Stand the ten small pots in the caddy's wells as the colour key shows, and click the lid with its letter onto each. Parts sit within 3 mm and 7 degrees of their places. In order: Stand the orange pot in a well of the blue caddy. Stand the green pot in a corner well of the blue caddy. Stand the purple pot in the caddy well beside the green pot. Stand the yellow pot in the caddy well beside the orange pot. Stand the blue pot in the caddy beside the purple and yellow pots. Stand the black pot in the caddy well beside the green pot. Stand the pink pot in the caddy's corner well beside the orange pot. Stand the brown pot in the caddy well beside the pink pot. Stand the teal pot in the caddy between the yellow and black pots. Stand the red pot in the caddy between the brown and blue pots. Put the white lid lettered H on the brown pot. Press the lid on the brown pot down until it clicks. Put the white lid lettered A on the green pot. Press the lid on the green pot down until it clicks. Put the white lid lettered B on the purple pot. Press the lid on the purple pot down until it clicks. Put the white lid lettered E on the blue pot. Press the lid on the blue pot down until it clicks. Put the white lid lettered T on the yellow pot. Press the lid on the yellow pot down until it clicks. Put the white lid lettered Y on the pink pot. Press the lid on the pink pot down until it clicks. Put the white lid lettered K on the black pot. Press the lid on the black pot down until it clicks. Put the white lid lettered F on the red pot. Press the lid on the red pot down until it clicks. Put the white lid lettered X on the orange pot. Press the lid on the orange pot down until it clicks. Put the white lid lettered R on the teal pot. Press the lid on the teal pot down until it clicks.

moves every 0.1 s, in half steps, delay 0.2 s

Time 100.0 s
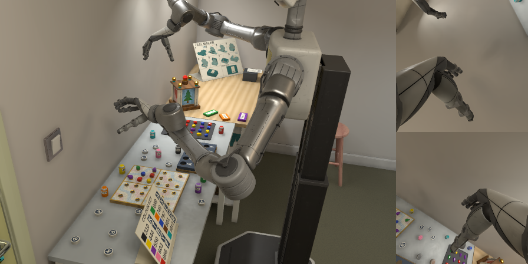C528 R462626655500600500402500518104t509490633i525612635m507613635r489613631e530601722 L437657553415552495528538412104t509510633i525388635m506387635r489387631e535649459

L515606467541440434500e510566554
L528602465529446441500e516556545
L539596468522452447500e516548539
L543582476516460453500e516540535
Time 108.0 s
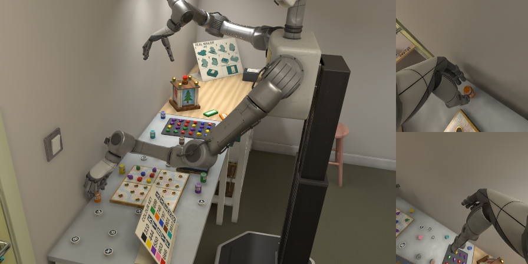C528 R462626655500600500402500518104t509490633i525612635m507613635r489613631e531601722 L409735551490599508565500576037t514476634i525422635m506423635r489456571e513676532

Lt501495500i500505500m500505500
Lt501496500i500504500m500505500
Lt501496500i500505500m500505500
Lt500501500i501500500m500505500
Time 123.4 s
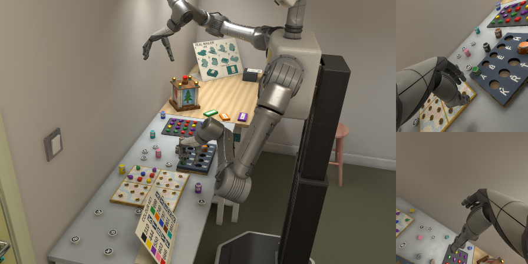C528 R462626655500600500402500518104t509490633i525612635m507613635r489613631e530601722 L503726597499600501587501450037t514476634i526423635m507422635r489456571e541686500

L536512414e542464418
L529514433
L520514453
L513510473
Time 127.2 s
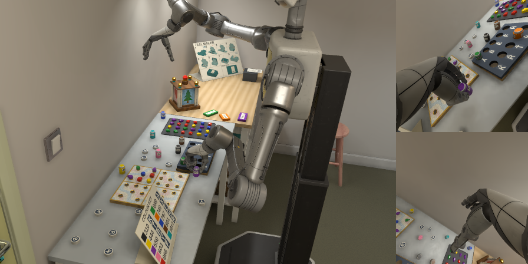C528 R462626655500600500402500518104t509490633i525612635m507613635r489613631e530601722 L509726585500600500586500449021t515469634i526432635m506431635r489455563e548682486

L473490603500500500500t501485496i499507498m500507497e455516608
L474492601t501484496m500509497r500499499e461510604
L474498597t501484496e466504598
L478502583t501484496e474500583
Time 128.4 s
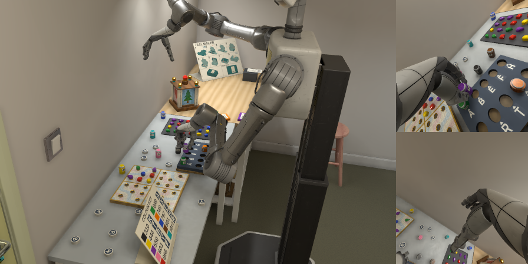C528 R462626655500600500402500518104t509490633i525612635m507613635r489613631e530601722 L496725630500600500586500450021t515469634i526432635m507431635r489454560e532688531

Lt500489497
Lt500489497
Lt500489497
Lt500489497
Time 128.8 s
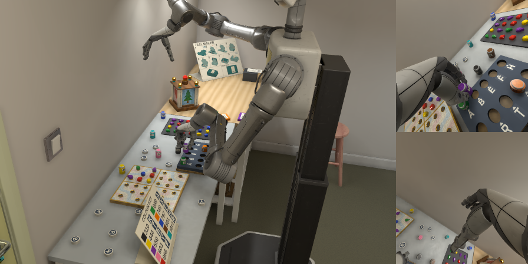C528 R462626655500600500402500518104t509490633i525612635m507613635r489613631e530601722 L496725631500600500586500450022t515469634i526432635m507431636r489454560e532688531

Lt500489497
L502500496t500489497
Lt500489497
L502498496t500489497
Lt500489497
Lt500489497
Lt500489497
L502506500t500489497
L504520502t500489497
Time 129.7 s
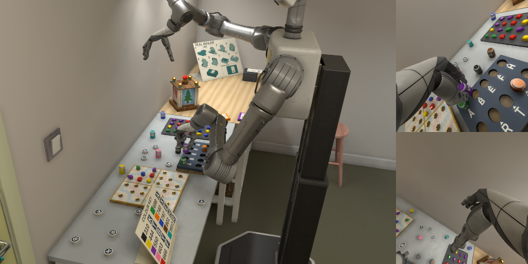C528 R462626655500600500402500518104t509490633i525612635m507613635r489613631e530601722 L496725630500600500586500450022t515469634i526432635m507431636r489454560e532689531

L504532504t500489497
L504536502t500489497
L502532500t500489497
L502526498t499489497m499506497
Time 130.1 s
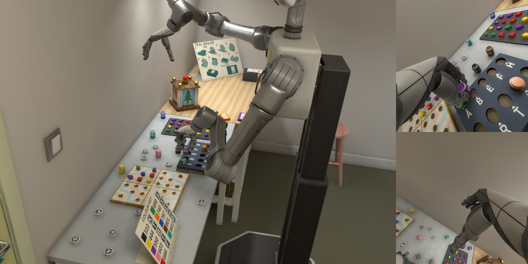C528 R462626655500600500402500518104t509490633i525612635m507613635r489613631e530601722 L497729631500600500586500450022t515469634i526432635m507431636r489454560e533689531

L502520498t499489497
L502516498t499489497
L502514498t500495499i500502499m500503499e496498500
L502512496t500499500i501500500m501500500
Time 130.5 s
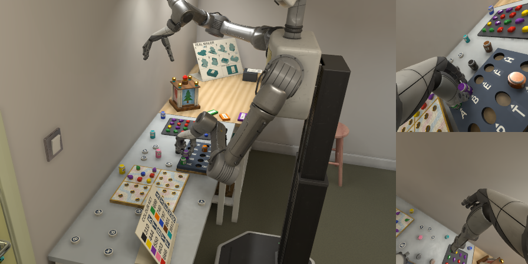C528 R462626655500600500402500518104t509490633i525612635m507613635r489613631e530601722 L497735631500600500586500450021t515469634i526432635m507431635r489454560e535690531

L500508496t500501500i500499500m501499500
Lm500499500
Lt500501500i499499500m500499500
Li500498500m500499500
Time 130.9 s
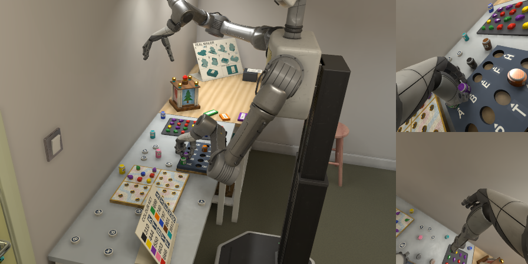C528 R462626655500600500402500518104t509490633i525612635m507613635r489613631e530601722 L497739631500600500586500450024t515471634i526431635m507430635r489454560e535690531

Lt499504500i500495500m500495500r500500501
Lt499506500i500493500m500493500r500502505
Lt499504500r500503507
Lr500502507
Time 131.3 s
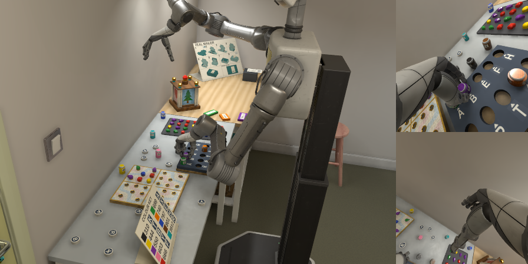C528 R462626655500600500402500518104t509490633i525612635m507613635r489613631e530601722 L497739631500600500586500450026t515472634i526429635m507429635r489454560e535690531

L502492498r500501505
L502478498r500500504
L494460496500498500500
L473446487500494500500
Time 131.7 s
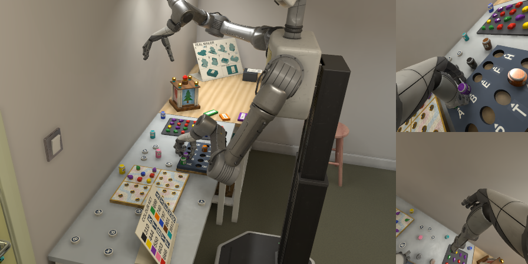C528 R462626655500600500402500518104t509490633i525612635m507613635r489613631e530601722 L497738631500600500586500450038t514477634i525423635m507422635r489457569e535690531

L451446480500488500500
L435462473500476500500e472486505
L427480469500468500500e478488511
L424492467500464502500e485492517
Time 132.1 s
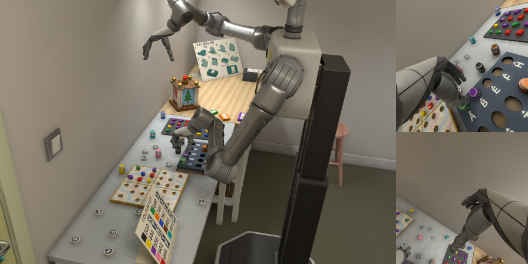C528 R462626655500600500402500518104t509490633i525612635m507613635r489613631e530601722 L491729629500600500589500454038t514477634i525423635m507422635r489456571e532689531

L425498469500462502500
L427500469498462502500
L427500469498462502500
L427500469500462502500
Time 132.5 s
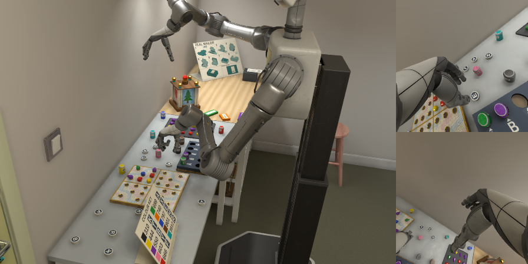C528 R462626655500600500402500518104t509490633i525612635m507613635r489613631e530601722 L477726623500600500597500475038t514477634i525423635m507422635r489456571e528687533

L427500469500464502500e475482527
L427500469500464502500e471480529
L426498467500462502500e472478535
L426500467500462500500e472476539
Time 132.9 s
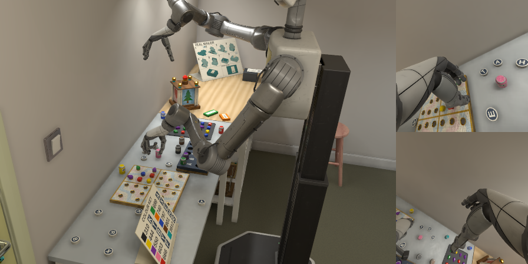C528 R462626655500600500402500518104t509490633i525612635m507613635r489613631e530601722 L460727617500600500600500502038t514477634i525423635m507422635r489456571e525685539

L427500469500464502500e468472541
L425504469498464502500e464466544
L427508469498468502500
L433510471500478502500
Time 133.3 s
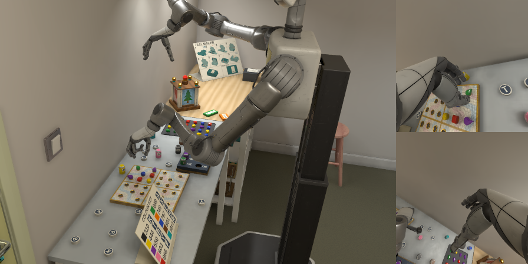C528 R462626655500600500402500518104t509490633i525612635m507613635r489613631e530601722 L442727610501600500594499533038t514477634i525423635m507422635r489456571e519680546

L447510474500488502500
L467508483500494502500
L484504491
L494502494
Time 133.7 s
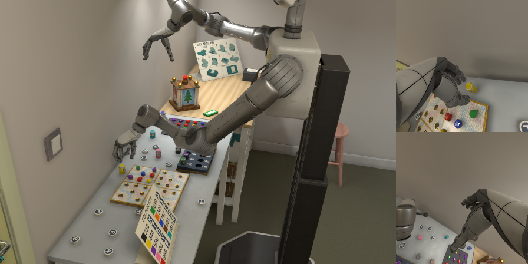C528 R462626656500600500402500518104t509490633i525612635m507613635r489613631e530601722 L427730604501600500587500549038t514477634i525423635m507422635r489456571e513673553

hold
hold
hold
hold
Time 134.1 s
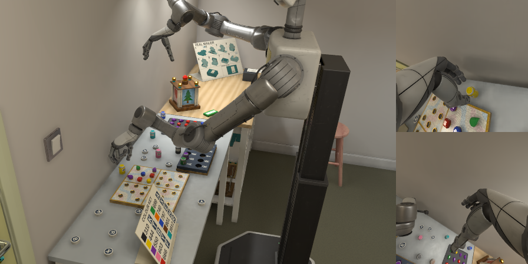C528 R462626655500600500402500518104t509490633i525612635m507613635r489613631e531601722 L425731603500600500587500550038t514477634i525423635m507422635r489456571e511672554

L498516496
L498534496
L498540498
L500536498t500498500i500502500m500502500
L502526498t501495500i500505500m500505500
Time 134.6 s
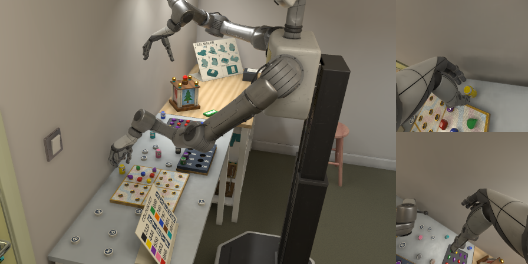C528 R462626655500600500402500518104t509490633i525612635m507613635r489613631e531601722 L424735603500600500587500550038t514477634i525423635m507422635r489456571e512671556

L504516498t501495500i500505500m500505500
Lt501495500i500505500m500505500
Lt501496500i500505500m500505500
Lt501496500i500505500m500505500
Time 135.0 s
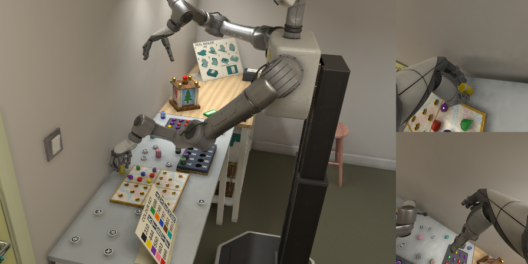C528 R462626655500600500402500518104t509490633i525612635m507613635r489613631e531601722 L424741603500600500587500550028t515472634i525428635m507427635r489456571e512671558

Lt500501500i500501500m500505500
Lt500497499i500502499m500501499
Lt501490497i499505498m500503498r500500498
Lt502483496i499507498m499505498r500500497
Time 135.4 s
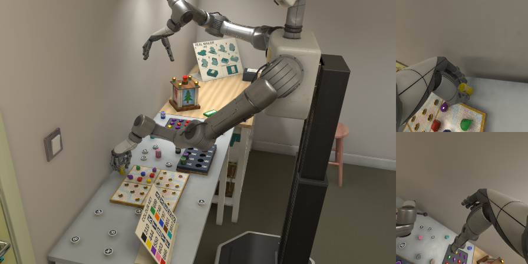C528 R462626655500600500402500518104t509490633i525612635m507613635r489613631e530601722 L424741603500600500587500550024t515472635i526431636m507432636r489456571e512671558

Lt501487497i499506499r500500497
L502496498t501488497r500500497
L502480498t501488497i499508498m500506498r500500497
L506462498t501488497r500500497
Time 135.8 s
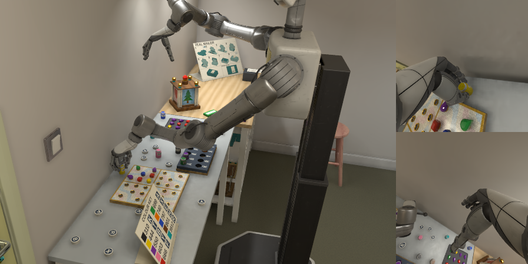C528 R462626655500600500402500518104t509490633i525612635m507613635r489613631e531601722 L424741603500600500587500550021t515469634i526431636m506431635r489456568e512671558

L518440503500502500500t501487497r500499497e495504474
L536428510500506500500t501486496m500506497r500499497
L567440521500514498500t501484496i498509497m500507497r500499497
L594462532500522498500t501484495
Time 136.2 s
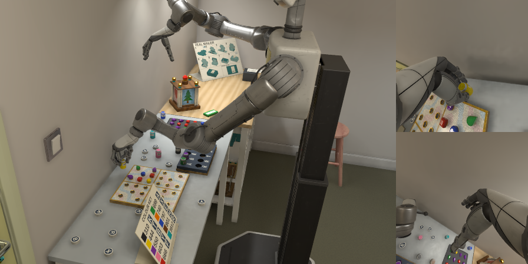C528 R462626655500600500402500518104t509490633i525612635m507613635r489613631e531601722 L425734604500600500587500549021t515469634i526431636m507432635r489456564e512672555

L606480537500528500500t501484495r500499498
L608490539500532500500t501484495e541534472
L610494539500534498500t501484495r500498499e539528472
L610494537500534498500t501484495e537526478
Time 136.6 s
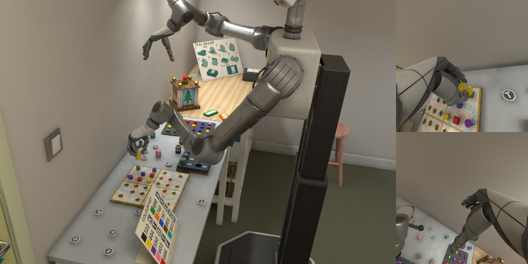C528 R462626655500600500402500518104t509490633i525612635m507613635r489613631e531601722 L445725611499600500594501533021t515469634i525431635m507432635r489455561e520680547

L610494537500534498500t501484495e537524482
L610496539500534498500t501484495e533520487
L610494539500534498500t501484495
L610494539500534498500t500484495
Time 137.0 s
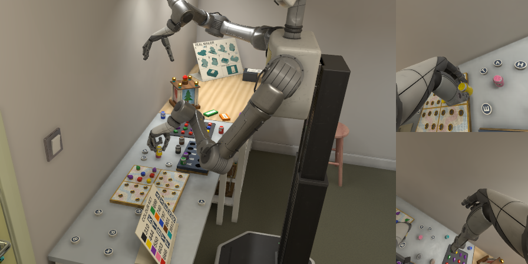C528 R462626655500600500402500518104t509490633i525612635m507613635r489613631e530601722 L465723618499600500599501512021t515469634i525431635m507432635r489453560e529687541

L610494539500534498500t500484495
L610496539500534498500t500484495e524512497
L608498537500532498500t500484495e518508499
L604502535500530498500t500484496
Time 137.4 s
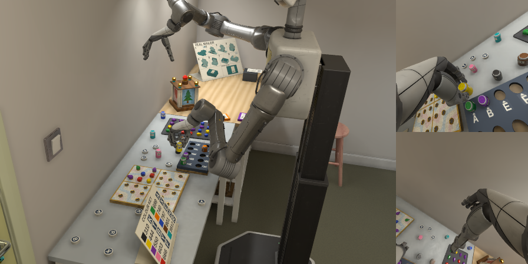C528 R462626655500600500402500518104t509490633i525612635m507613635r489613631e530601722 L492722628499600500599501484021t515469634i525431635m507432635r489453560e536691540

L590506532502520498500t500484496
L573510525502510498500t500484495
L549510516500504498500t500484495
L526508509t500484495
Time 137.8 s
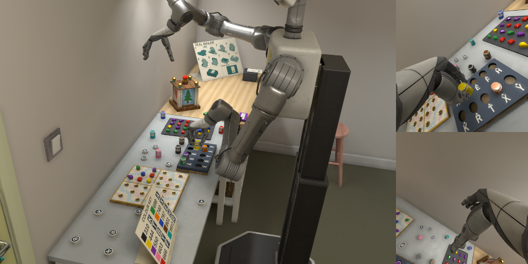C528 R462626655500600500402500518104t509490633i525612635m507613635r489613631e530601722 L510723635499600500594501467021t515469634i525431635m507432635r489453560e542693541

L514504503t500484495
Lt500484495
Lt500484495
L502498498t500484495
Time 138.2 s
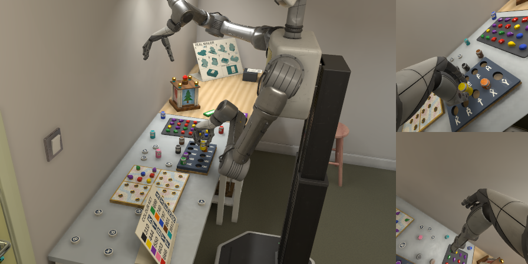C528 R462626655500600500402500518104t509490633i525612635m507613635r489613631e530601722 L517725638500600500594500466021t515469634i525431635m507432635r489453560e546694543

Lt500484495
Lt500484496
Lt500484496
Lt499484495
L502502498t499484495
L502514502t499484495
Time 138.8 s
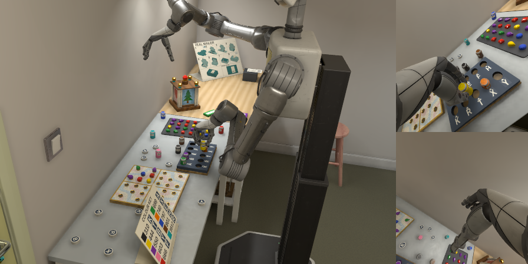C528 R462626655500600500402500518104t509490633i525612635m507613635r489613631e530601722 L517725638500600500594500466021t515469634i525431635m507432635r489453560e546694543

L504528504t499484495e496500498
L504534502t499484495
L502536500t499484495
L502530500t499484495
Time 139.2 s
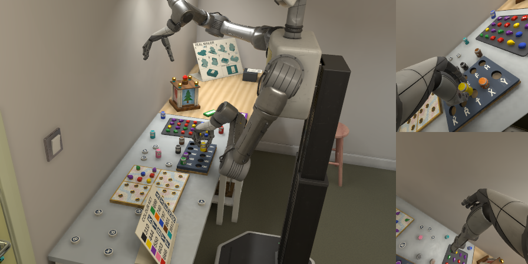C528 R462626655500600500402500518104t509490633i525612635m507613635r489613631e530601722 L518728638500600500594500466021t515469634i525431635m507432635r489453560e546694543

L502522498t499484495
L502518498t499484495
L502516498t499488497i499507498m500505498
L502514498t500496499i500502499m500502499
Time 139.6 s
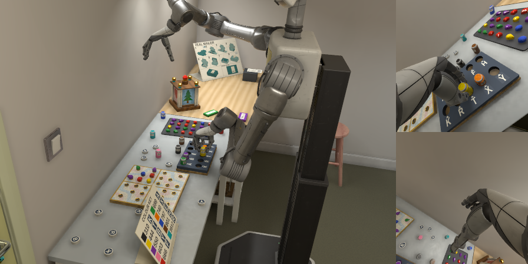C528 R462626655500600500402500518104t509490633i525612635m507613635r489613631e530601722 L518735639500600500594500466021t515469634i525431635m507432635r489453560e547695542

L502510498t500501500i500499500m500499500
L502504498
Li500499500m500499500
Lt500501500i500499500m500499500
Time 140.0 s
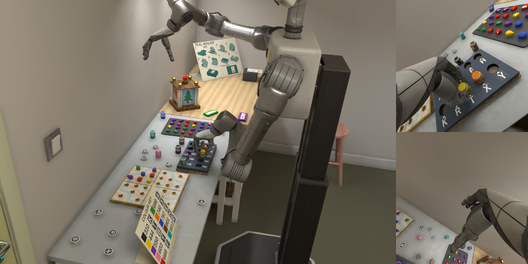C528 R462626655500600500402500518104t509490633i525612635m507613635r489613631e530601722 L518738639500600500594500466023t515470634i526430635m507431635r489453560e548695542

Lt500503500i500497500m500497500
Lt499507500i500493500m500492500r500502503
Lt499505500i500494500m500493500r500503507
Lt500502500m500496500r500503507
